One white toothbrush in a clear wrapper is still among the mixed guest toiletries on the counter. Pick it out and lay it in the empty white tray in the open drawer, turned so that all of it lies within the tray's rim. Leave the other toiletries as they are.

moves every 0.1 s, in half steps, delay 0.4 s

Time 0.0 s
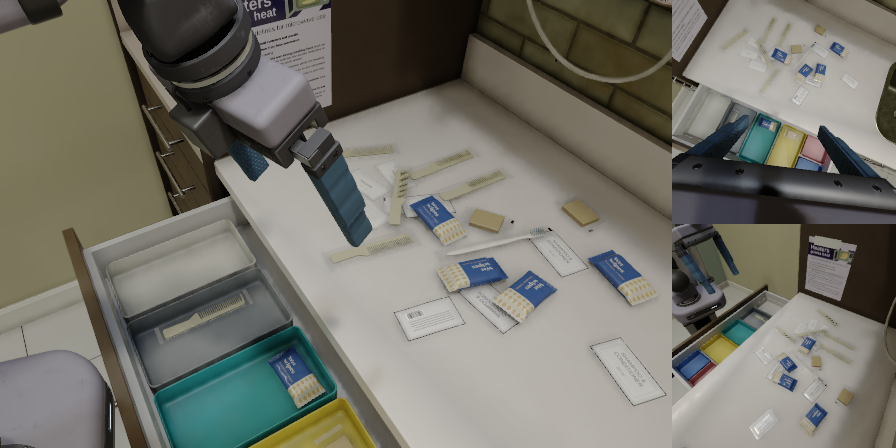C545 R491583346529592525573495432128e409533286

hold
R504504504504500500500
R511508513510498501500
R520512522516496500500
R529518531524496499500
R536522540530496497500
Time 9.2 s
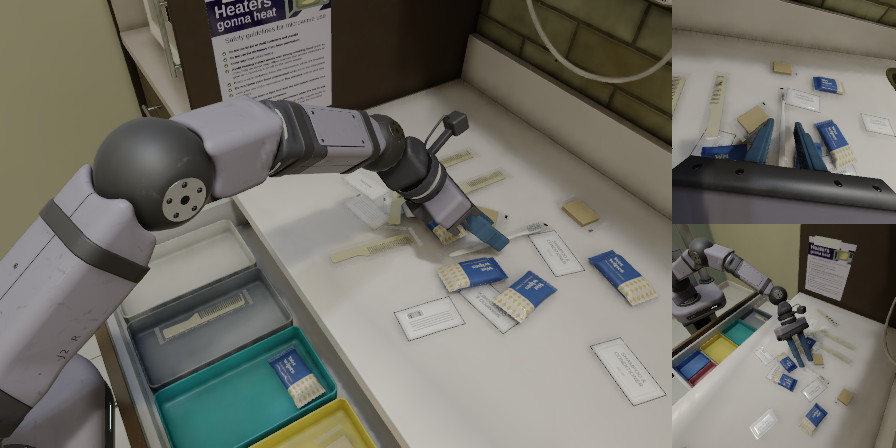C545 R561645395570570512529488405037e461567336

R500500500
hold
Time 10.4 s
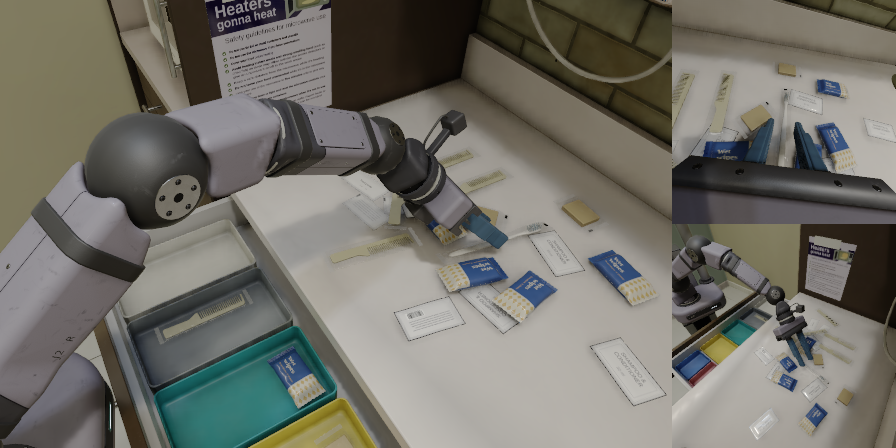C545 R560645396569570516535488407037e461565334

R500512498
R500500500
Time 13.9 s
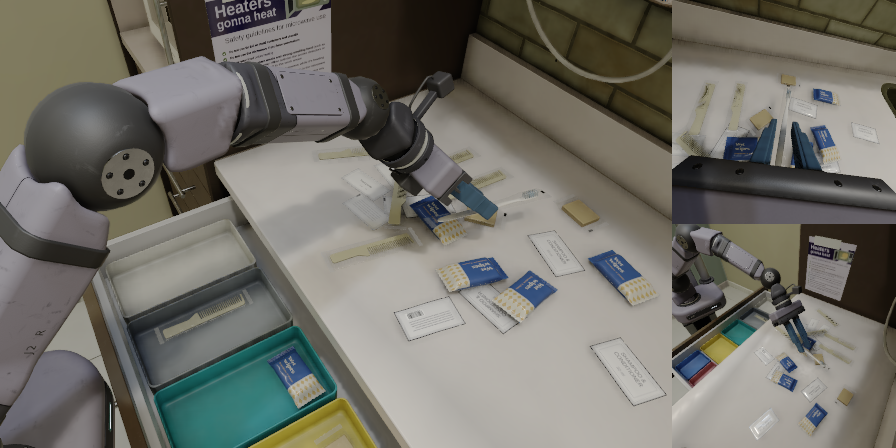C545 R554631396569570518537488408027e455556331

R396496494
R390496494
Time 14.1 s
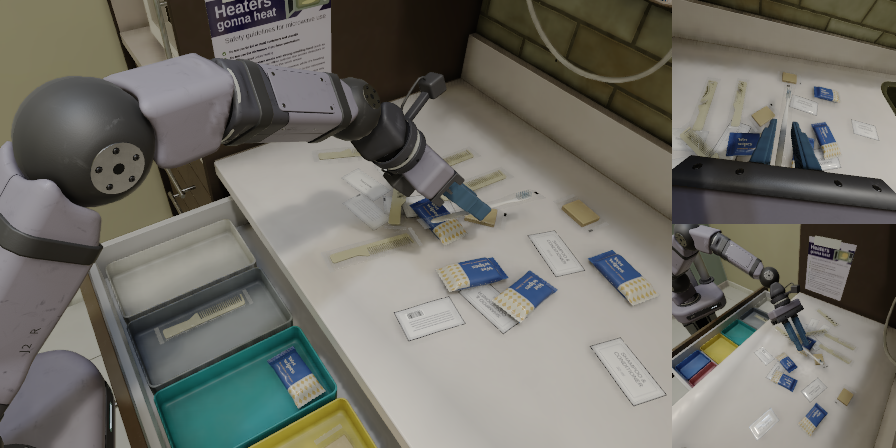C545 R550631396569570518537488408027e453554330

R390496494
R392496496
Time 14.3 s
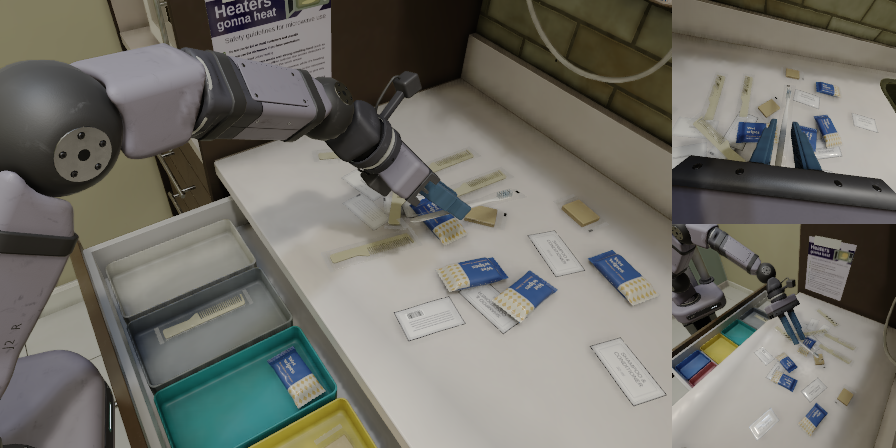C545 R541630395569570519537488408027e448550328

R392498498
R390498498500498504500
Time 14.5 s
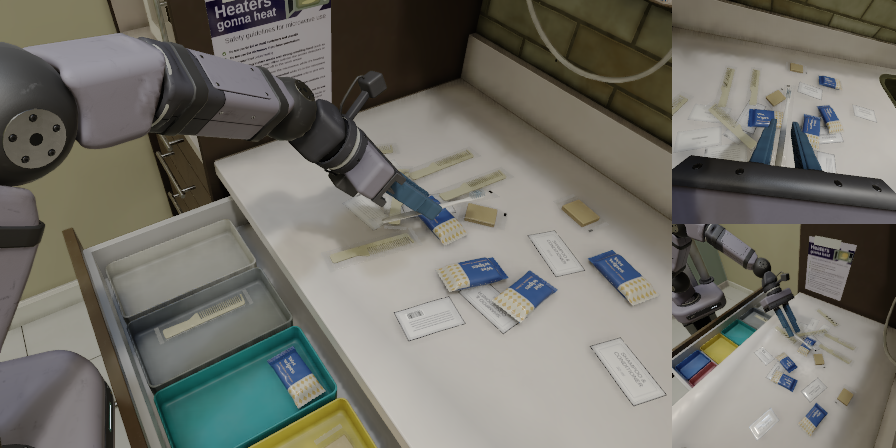C545 R530630395569570519537488408027e442545326

R389498500499496506500
R389500502499496508500
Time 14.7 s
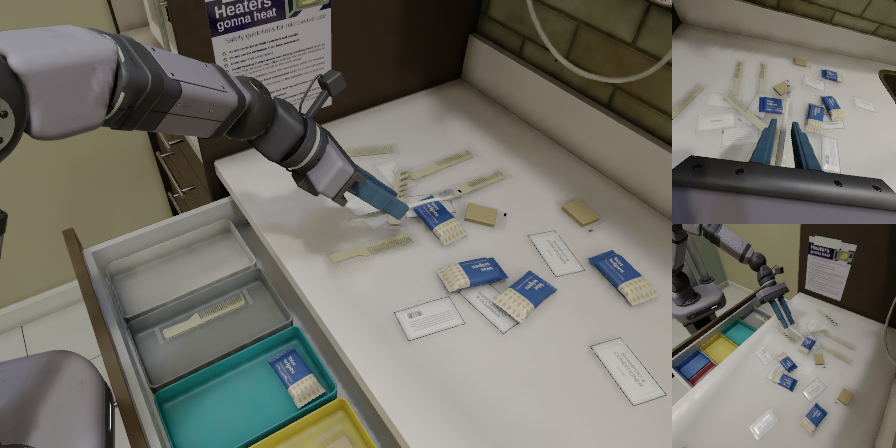C545 R518629394569570519537488408027e436542323

R389502504499496510500
R389504506501494512500
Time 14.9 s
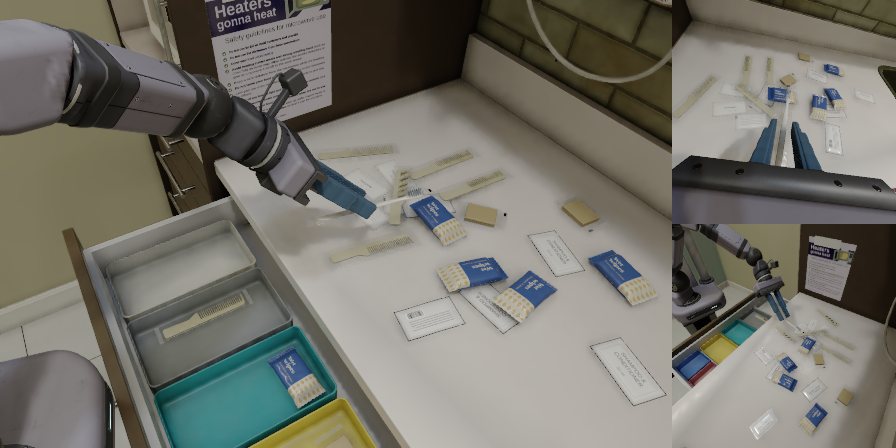C545 R506629394569570519537488408027e431540321

R387506506500492514500
R386508508500492514500
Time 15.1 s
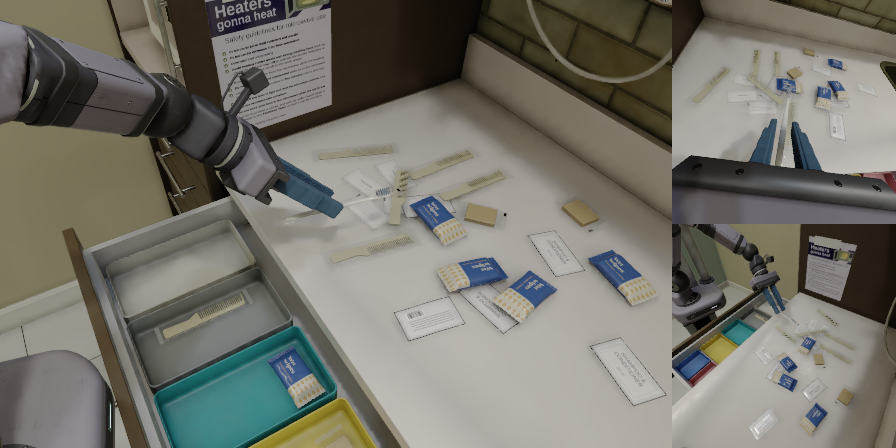C545 R494628394568571520539489408027e426538318

R388510512500492514500
R390516516501492512500
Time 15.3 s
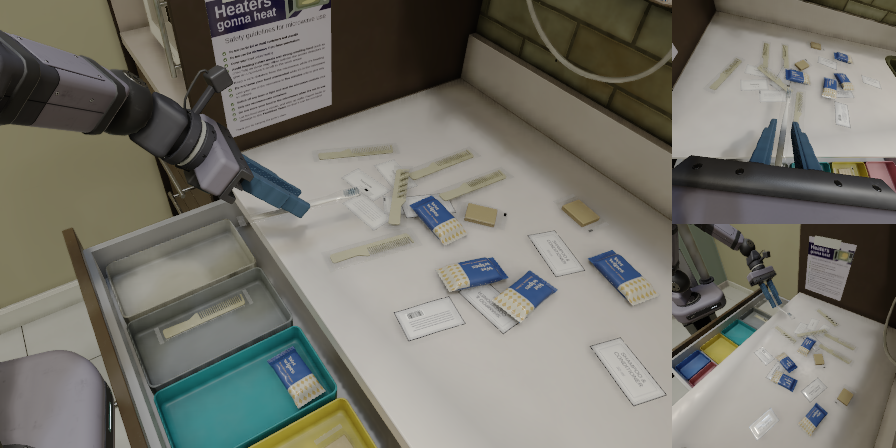C545 R485628394566572521540490409027e422536316

R389522518501492512500
R393534520499494512500
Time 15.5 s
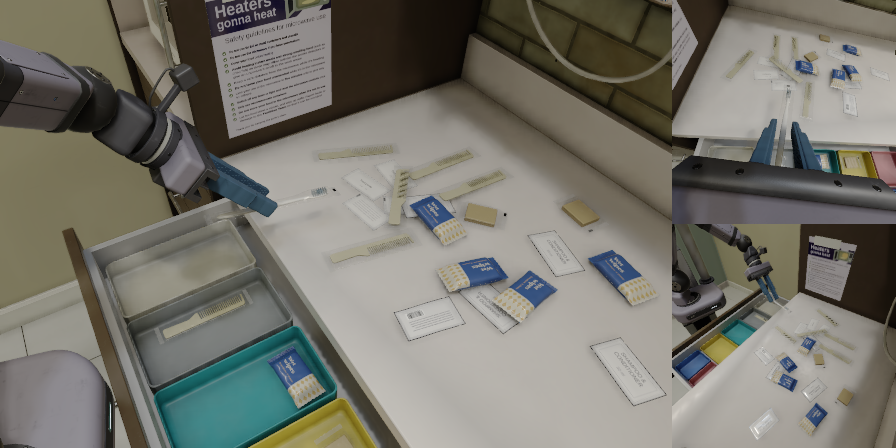C545 R470629394562575523543492410027e420535313

R403548523499494510500
R425570524501494508500
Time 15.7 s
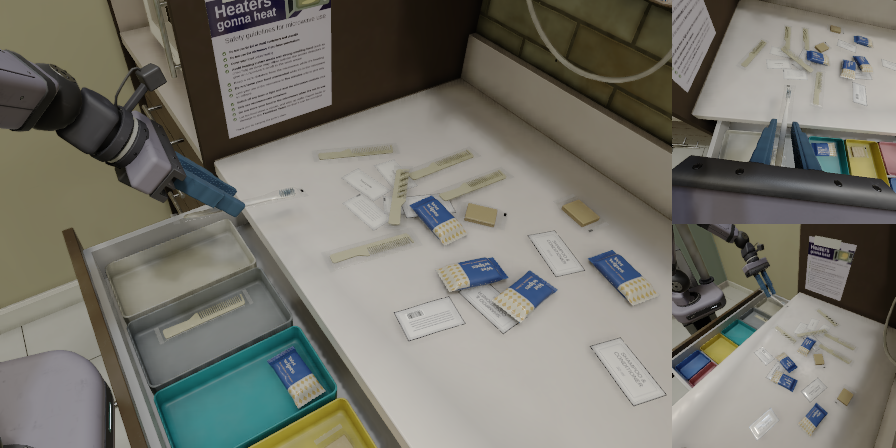C545 R458630395557578525546495412027e417535312

R447586522501496506500
R472590515
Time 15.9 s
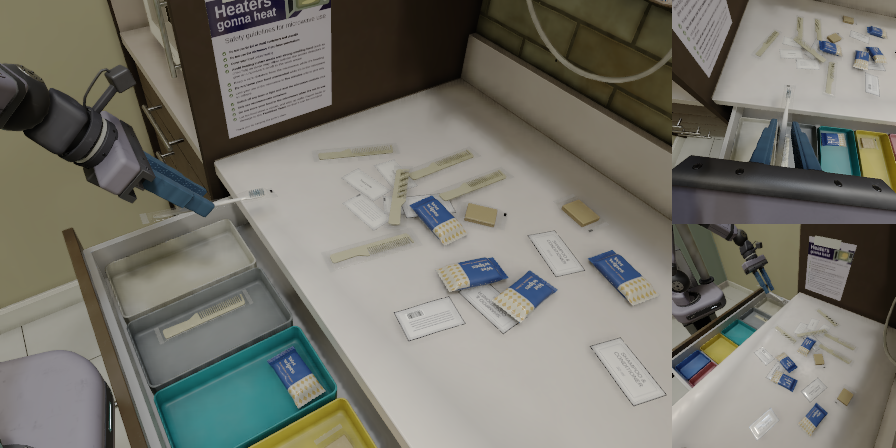C545 R446632397554580527549497413027e415535313

R489584511
R498572504
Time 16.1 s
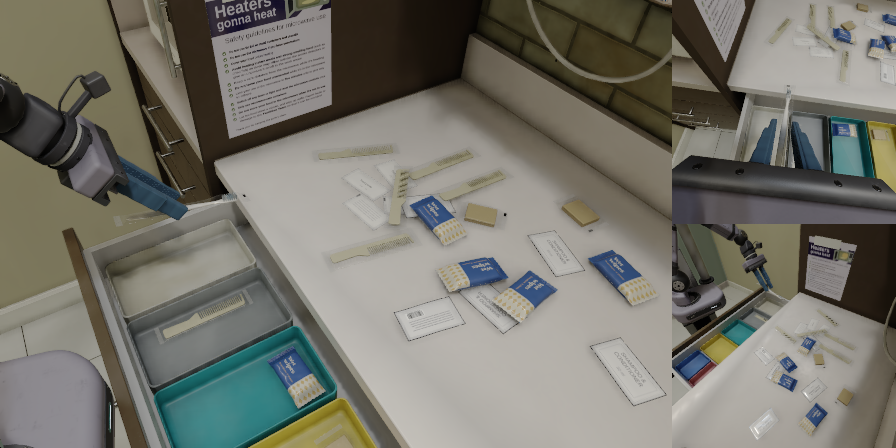C545 R436637400550582528551498414027e412537317

R500556502
R502538500
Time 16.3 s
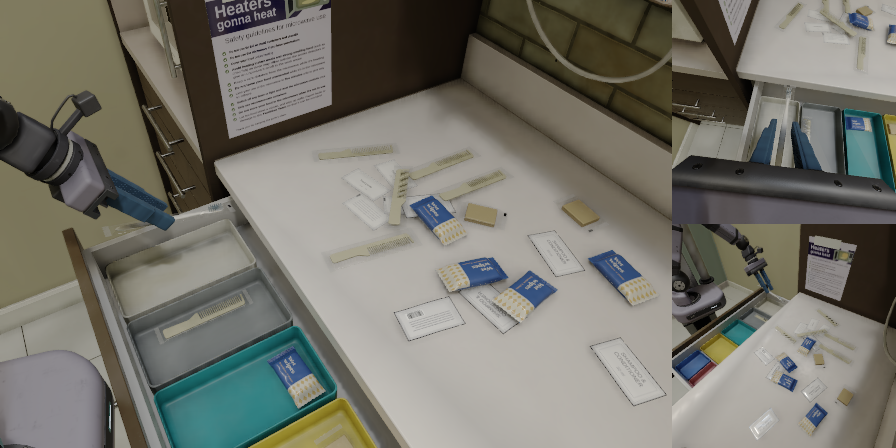C545 R430646402548583529552499415027e409540323

R502524500
R500512500
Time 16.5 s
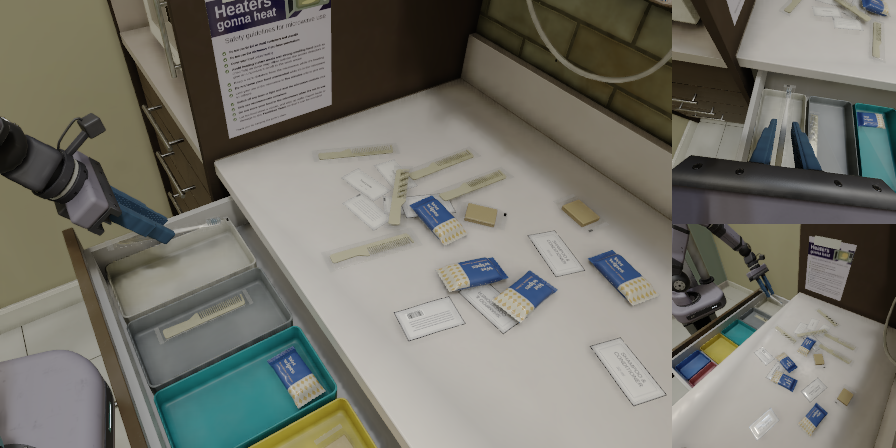C545 R428653403548583529552500415027e407543329

hold
hold
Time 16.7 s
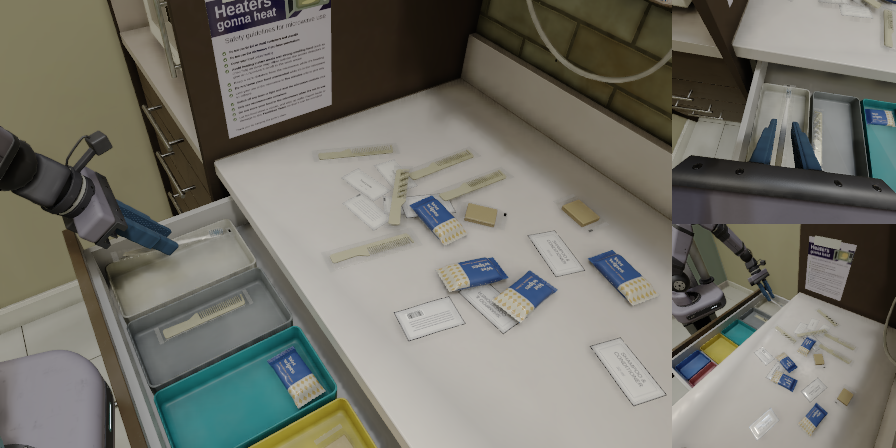C545 R428662403548583529552500415027e406546333

hold
R500510500500500500496
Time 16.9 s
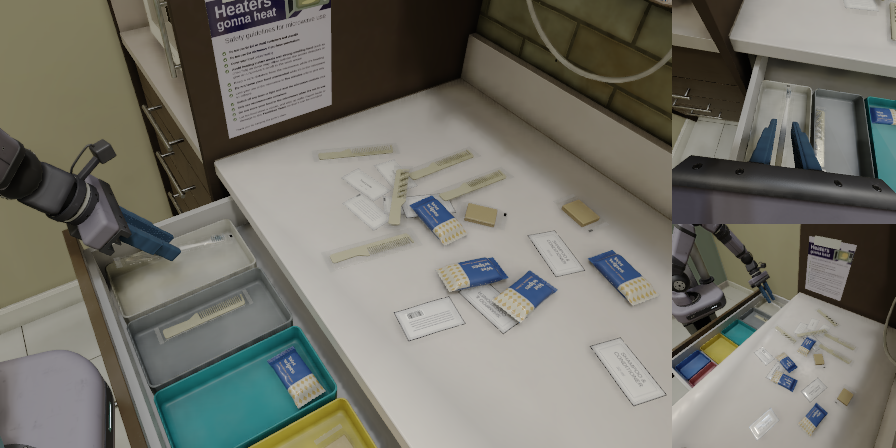C545 R428665403548583529552500415027e406547335

R502524500500500500508
R502540500
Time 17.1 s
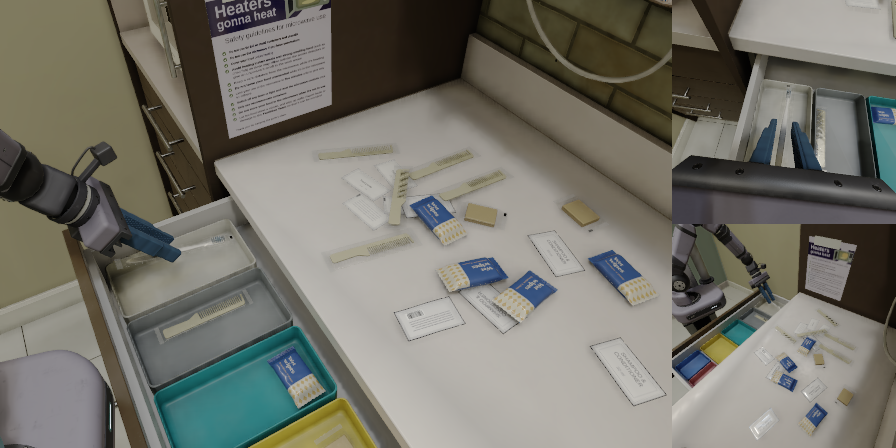C545 R428665404548583529552500415027e406548335

R500550500
R498550500
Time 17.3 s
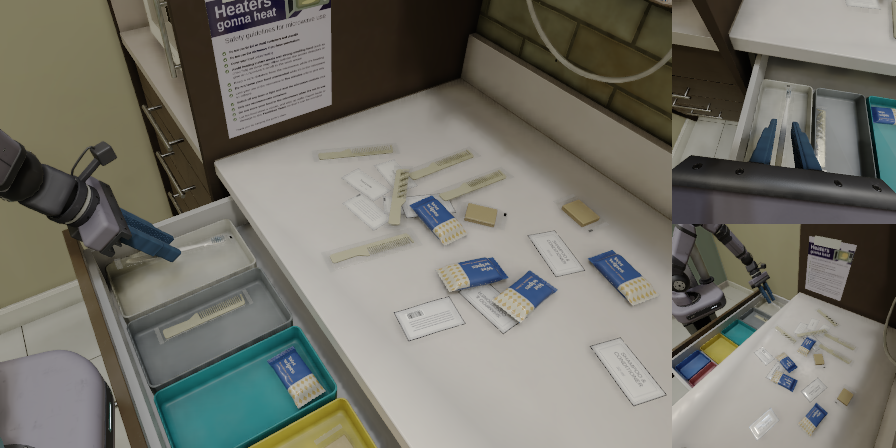C545 R428665404548583529552500415027e406548335

R496544500
R498534498
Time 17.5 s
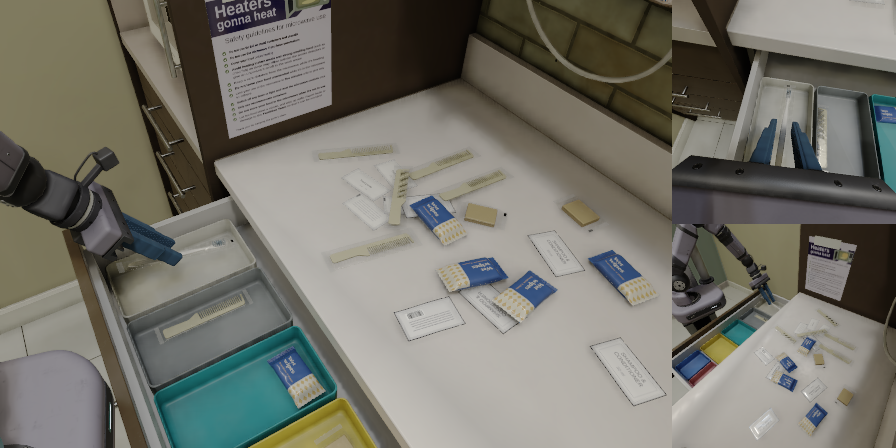C545 R428668404548583529552500415027e406549337

R498528498
R498520498
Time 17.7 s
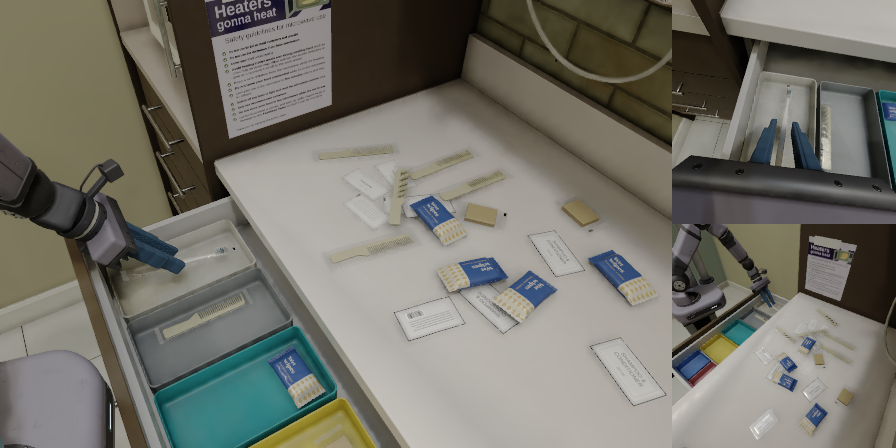C545 R428674404548583529552500415027e405552340

R498512500
hold
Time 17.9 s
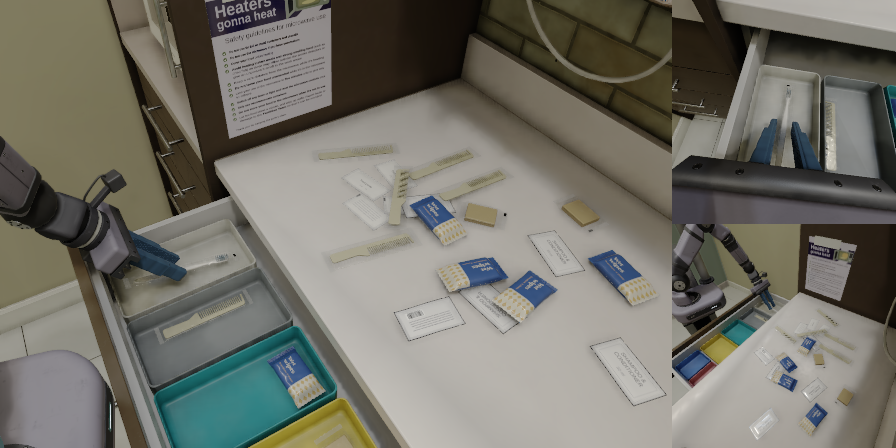C545 R428679404548583529552500415027e404555343

R500502500
hold
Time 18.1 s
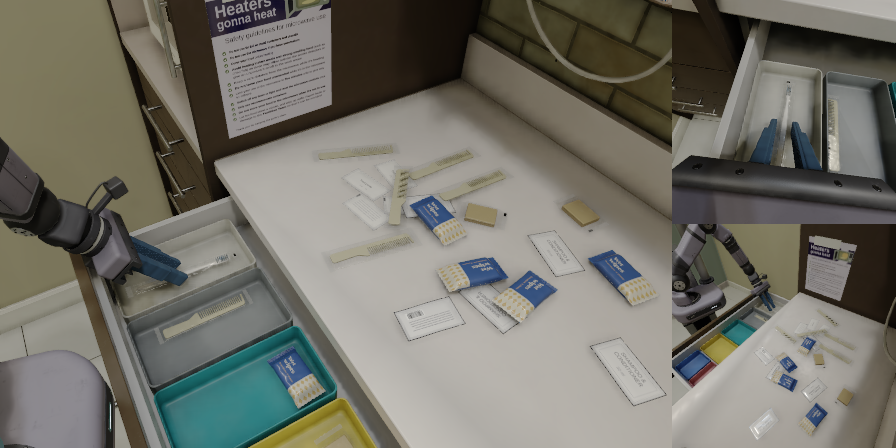C545 R428682403548583529552500415027e404557345

hold
R500500500500500500519
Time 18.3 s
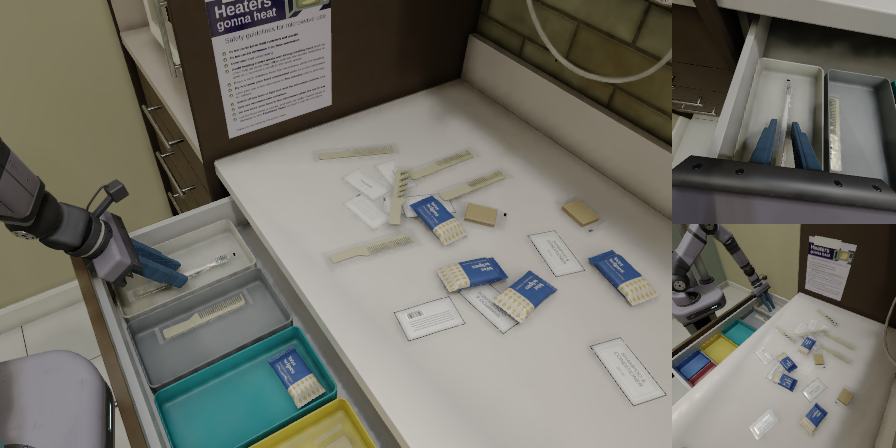C545 R428682403548583529552500415027e403557345

hold
hold
hold
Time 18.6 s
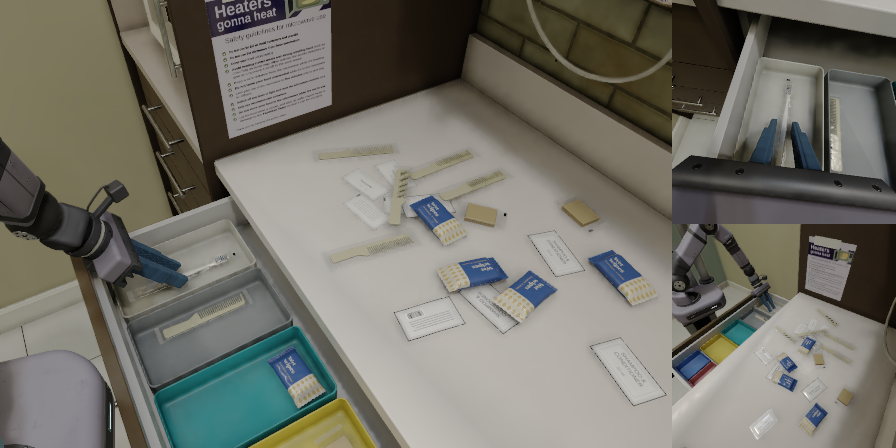C545 R428683403548583529552500415027e403558346

R500498500
R500486500
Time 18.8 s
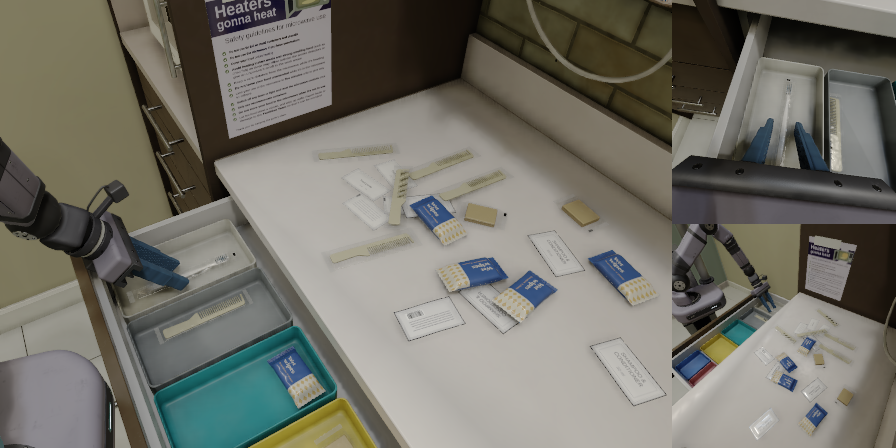C545 R428683403548583530552500415046e403558346

R500472500
R498454498
R498438498
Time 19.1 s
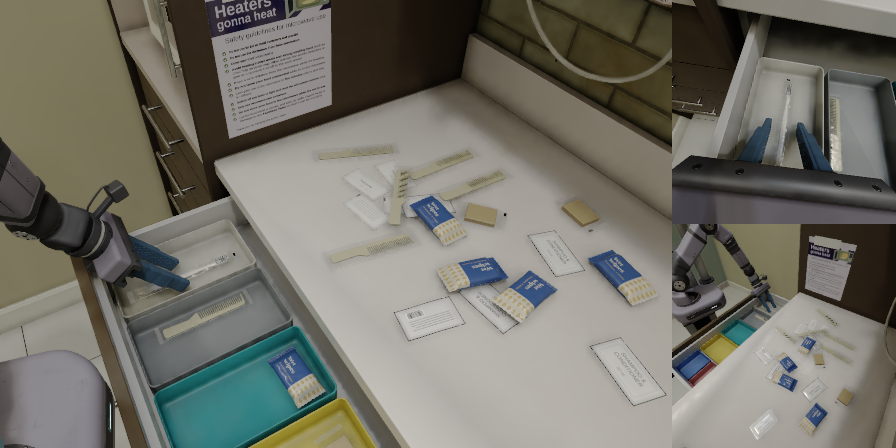C545 R428683403548583529552500415046e403558346

R496422498502500496500
R494412497505500492540
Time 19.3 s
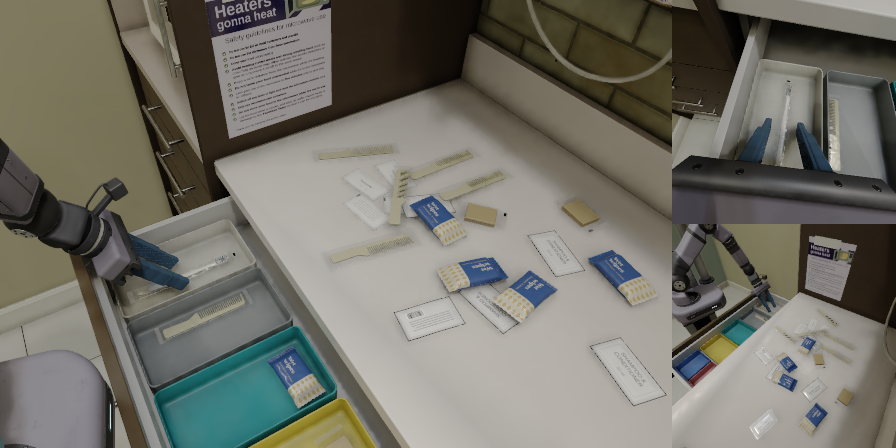C545 R428681403548583529552500415046e403557345

R492406495505500489540
R492406495508500485540
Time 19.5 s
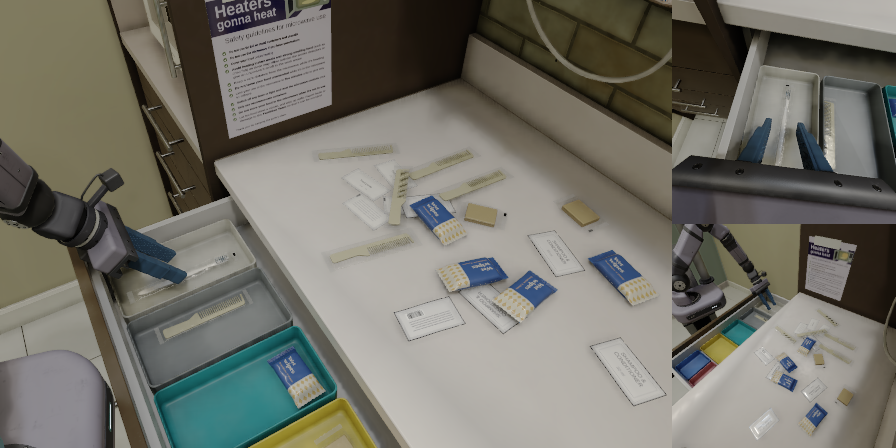C545 R427675403548583530552500415046e404554342

R492420495508500487540
R492436495505500492524
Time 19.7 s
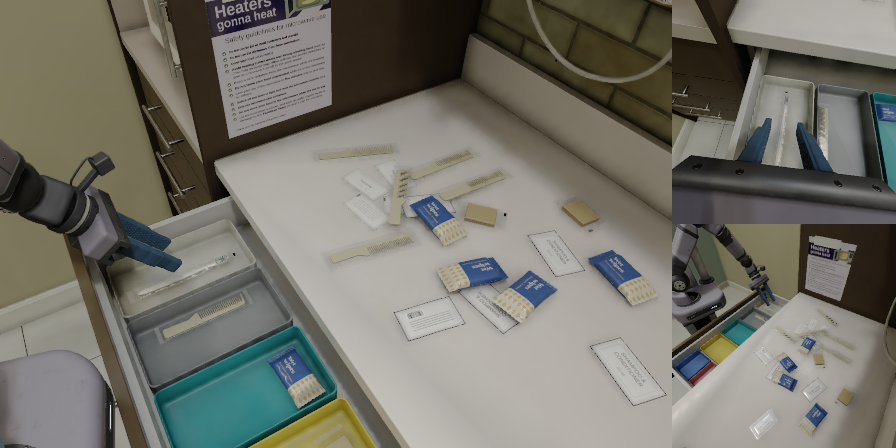C545 R427666403549582531553501415049e405549337

R494456495
R494472497500500498500
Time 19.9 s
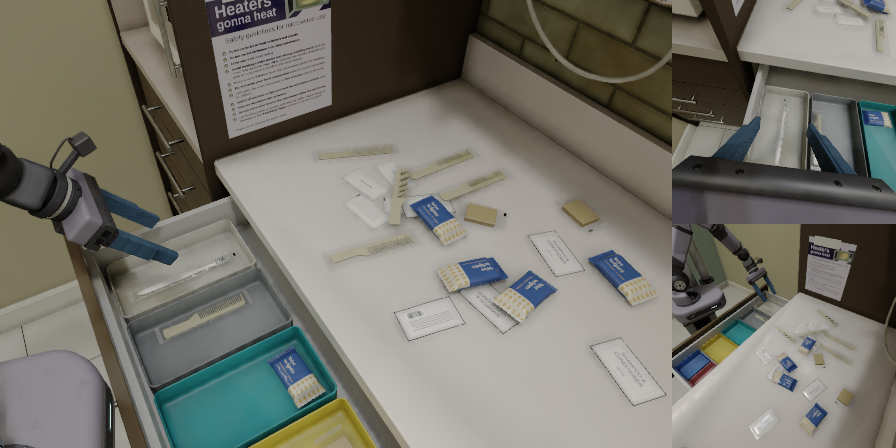C545 R426656402552579533553500415101e405545331

hold
hold
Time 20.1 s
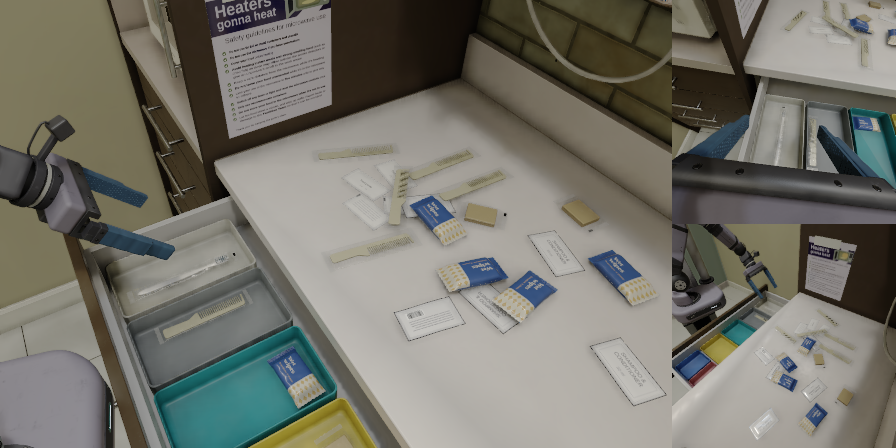C545 R425647402556575535553500415128e405542326

R500500500
hold
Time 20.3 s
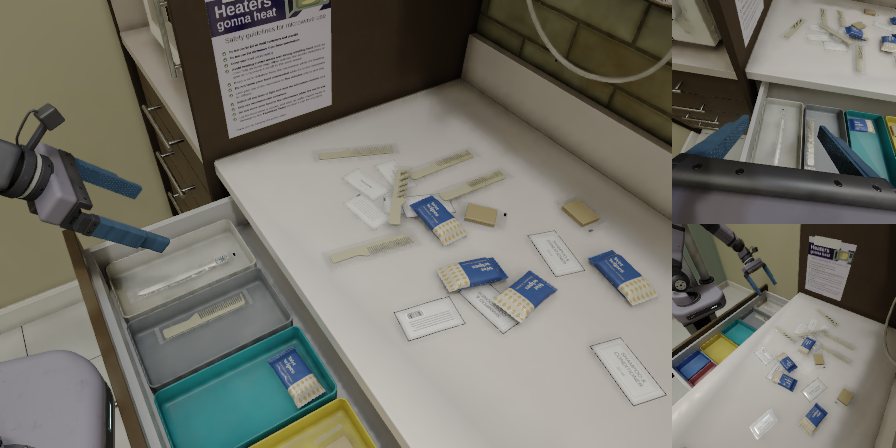C545 R425643401556575535553500415128e405540323

hold
hold
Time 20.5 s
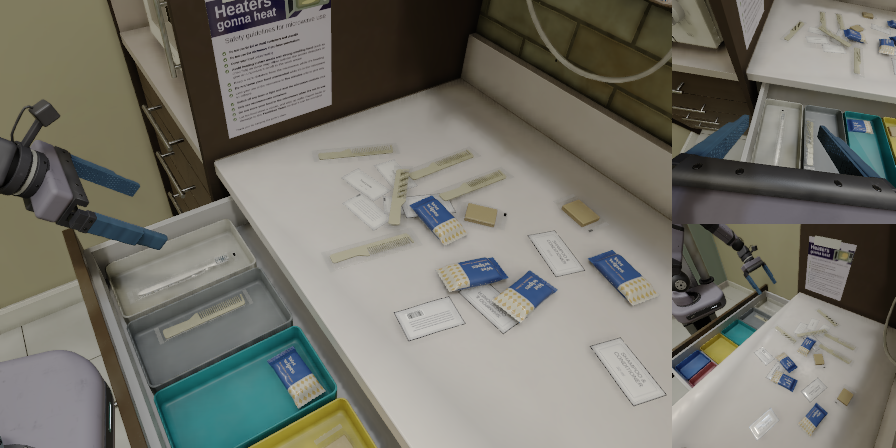C545 R424642401557574535553500415128e405540322

hold
hold
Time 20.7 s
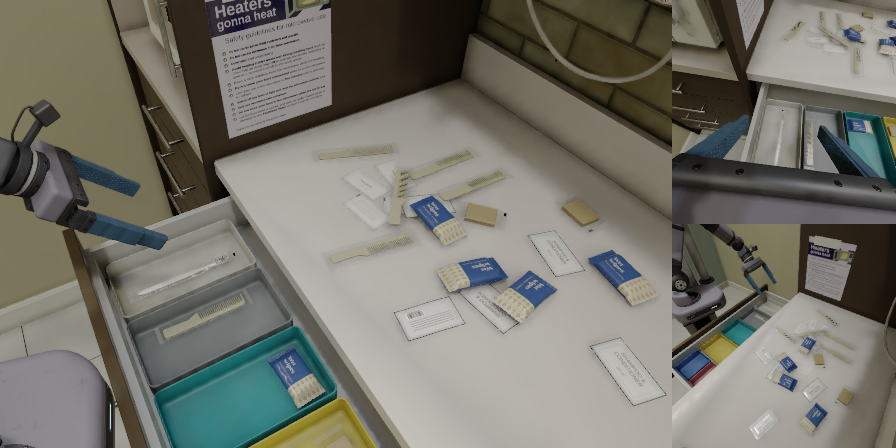C545 R424642401557574535553500415128e405540322

hold
hold
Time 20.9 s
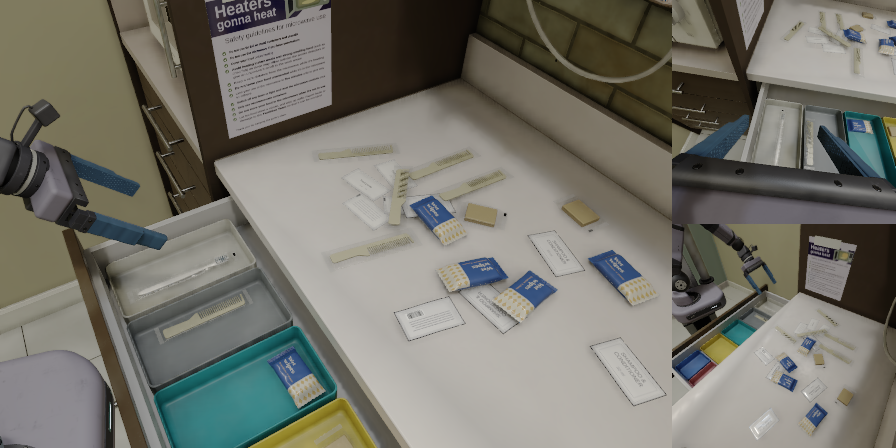C545 R424642401557574535553500415128e405540322

hold
hold
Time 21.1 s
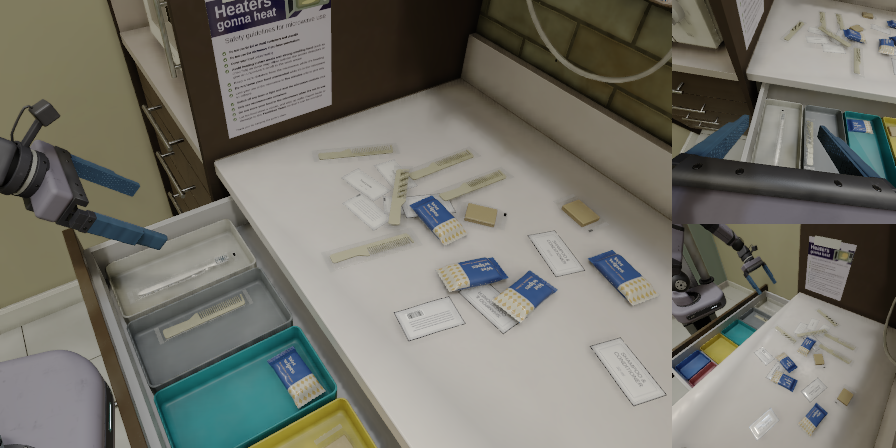C545 R424642401557574535553500415128e405540322

hold
hold
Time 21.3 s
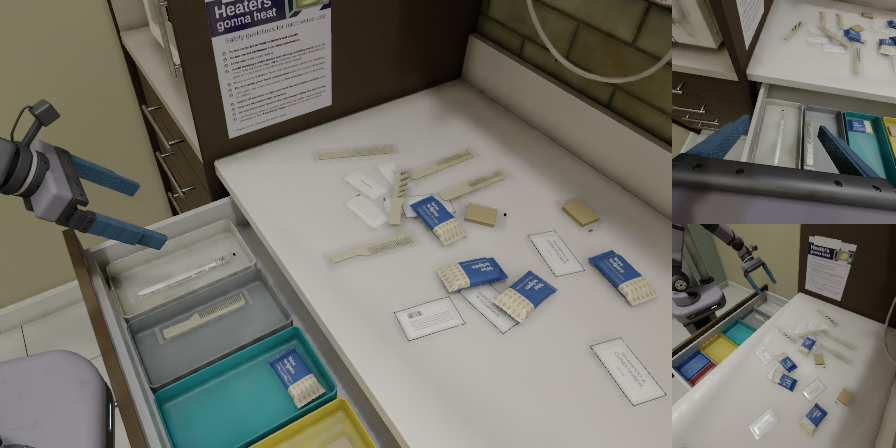C545 R424642401557574535553500415128e405540322

done
